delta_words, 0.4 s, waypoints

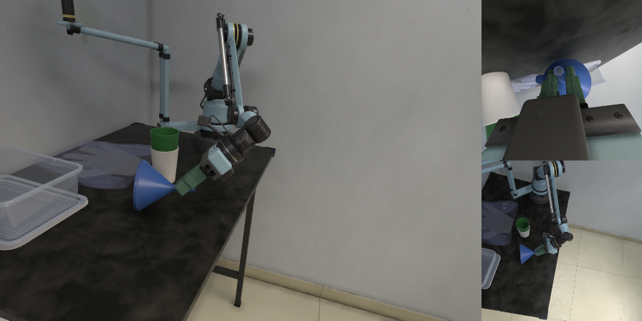R -100 336 622, -73 66 -15, 6 -16 -99, 16. Camera 402, 4 38 92, 100 -10 0

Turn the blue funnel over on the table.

R right 11 down 31 near 4 close 16
